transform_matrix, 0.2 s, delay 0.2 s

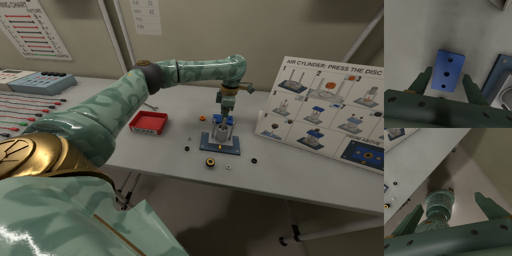R 464 -227 263, 0 0 -100, 0 -100 0, 110. L 618 253 29, -1 0 -100, -85 -53 0, 66. Base. Head 42 44. Camera 182 55 396, 54 48 -69, 67 -75 0
right matrix: 1.000 0.000 -0.004 0.464 0.000 -1.000 -0.001 -0.227 -0.004 0.001 -1.000 0.263; gripper: 0.110
left matrix: 0.528 -0.849 -0.006 0.618 -0.849 -0.528 0.005 0.253 -0.007 0.003 -1.000 0.029; gripper: 0.066
base: 0.000 0.000 0.000
head: 0.729 0.765

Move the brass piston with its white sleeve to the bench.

right matrix: 1.000 0.000 -0.004 0.464 0.000 -1.000 0.000 -0.227 -0.004 0.000 -1.000 0.263
left matrix: 0.527 -0.850 -0.006 0.582 -0.850 -0.528 0.005 0.233 -0.008 0.003 -1.000 0.113
